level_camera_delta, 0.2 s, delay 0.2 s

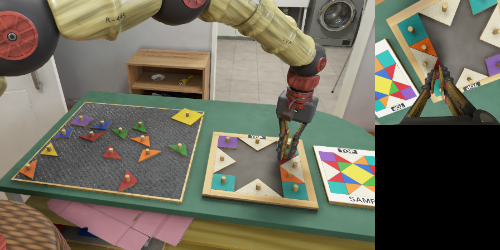R 281 538 678, 0 100 0, -85 0 52, 10. Camera 1430, -1 55 84, 100 1 0

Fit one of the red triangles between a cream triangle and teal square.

R502501501500500500516
